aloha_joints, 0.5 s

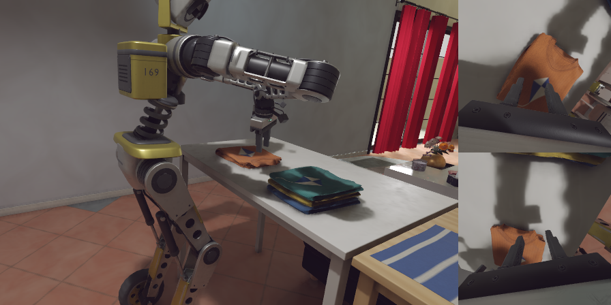R joints 73 63 -95 138 -119 73 -31, 317 -177 867, 18 13 -97, -92 -33 -22, 44. L joints 81 14 -95 75 -82 75 -10, 455 -11 865, -17 -21 -96, -92 -32 23, 44. Torso joints 406. Base. Camera -388 -944 1130, 56 78 -28, 82 -57 6
[1.420, 0.244, -1.662, 1.315, -1.426, 1.310, -0.183, 0.40, 1.281, 1.093, -1.662, 2.413, -2.081, 1.276, -0.544, 0.40, 0.406, 0.000, 0.000, 0.000]

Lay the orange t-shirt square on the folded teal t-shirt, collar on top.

[1.394, 0.076, -1.657, 1.042, -1.413, 1.365, -0.484, 0.40, 1.196, 0.838, -1.688, 2.458, -2.286, 1.511, -0.067, 0.40, 0.406, 0.000, 0.000, 0.000]
